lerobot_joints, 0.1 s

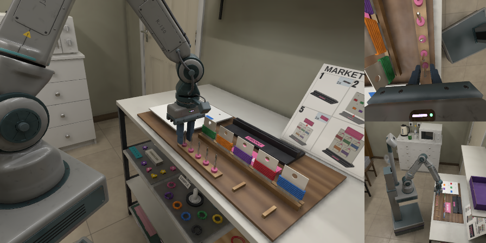R joints 0 28 -34 123 26 37 61, 423 -196 46, 1 1 -100, -91 41 0, 24. Torso joints 457. Base. Camera -79 -477 409, 76 45 -47, 53 -85 5
{"j1.pos": 0.0, "j2.pos": 27.5, "j3.pos": -34.0, "j4.pos": 122.8, "j5.pos": 26.4, "j6.pos": 36.7, "j7.pos": 61.4, "grip.pos": 22, "t1.pos": 457.3, "forward.pos": 0.0, "left.pos": 0.0, "turn_left.pos": 0.0}

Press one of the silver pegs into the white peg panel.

{"j1.pos": 0.7, "j2.pos": 28.3, "j3.pos": -33.2, "j4.pos": 123.1, "j5.pos": 27.3, "j6.pos": 35.6, "j7.pos": 60.6, "grip.pos": 22, "t1.pos": 457.3, "forward.pos": 0.0, "left.pos": 0.0, "turn_left.pos": 0.0}
